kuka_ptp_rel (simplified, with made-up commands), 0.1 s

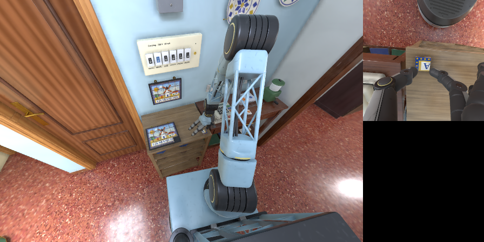R joints 14 37 2 126 -3 17 -110, 556 -113 54, 0 0 -100, -17 99 0, 28, tips 0 -27 176, 30 125 157, 0 25 178, -30 125 157. Torso joints 548. Camera 14 189 893, 61 -12 -78, -19 -98 0

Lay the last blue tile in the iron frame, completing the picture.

PTP_REL {A1 0.13, A2 0.95, A3 -0.04, A4 0.17, A5 -0.21, A6 -1.14, A7 0.04}
GRIP(28.4)
